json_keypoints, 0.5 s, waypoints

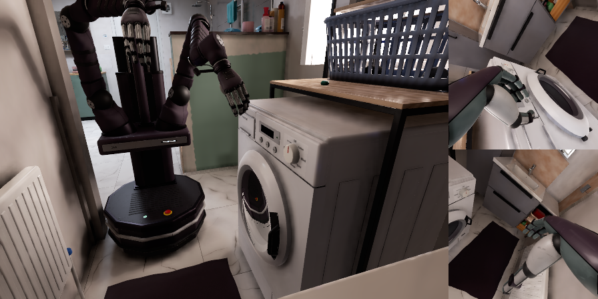R 544 61 1051, 0 0 -100, 100 0 0, 114, tips 15 -24 137, 21 109 141, 4 109 141, -13 110 136, -28 111 118. L 532 354 867, -11 34 -93, -99 3 12, 31, tips 15 -18 139, 21 -63 140, 4 -66 140, -12 -67 136, -27 -71 121. Camera 1359 79 1051, -90 25 -36, 27 96 -2
{"right": {"points": [543.9, 61.6, 1171.3, 476.7, 61.5, 1051.4, 610.9, 61.4, 1051.2], "thumb": [15.1, -24.4, 137.4], "index": [21.1, 109.2, 140.6], "middle": [3.9, 109.5, 140.5], "ring": [-12.6, 110.0, 135.9], "little": [-28.1, 111.1, 118.1]}, "left": {"points": [545.1, 313.4, 979.5, 506.9, 355.1, 870.6, 557.9, 353.7, 864.3], "thumb": [15.2, -18.0, 139.4], "index": [21.0, -62.9, 139.7], "middle": [4.1, -65.8, 140.1], "ring": [-12.5, -67.4, 135.9], "little": [-27.3, -70.6, 120.8]}}

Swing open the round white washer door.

{"right": {"points": [544.0, 61.4, 1171.2, 476.8, 61.4, 1051.2, 611.0, 61.3, 1051.1]}, "left": {"points": [685.8, 256.9, 808.5, 652.1, 329.0, 714.5, 707.2, 327.6, 709.9], "thumb": [15.3, -16.7, 139.2], "index": [21.0, -67.3, 140.4], "middle": [4.1, -66.9, 140.2], "ring": [-12.5, -68.0, 136.0]}}
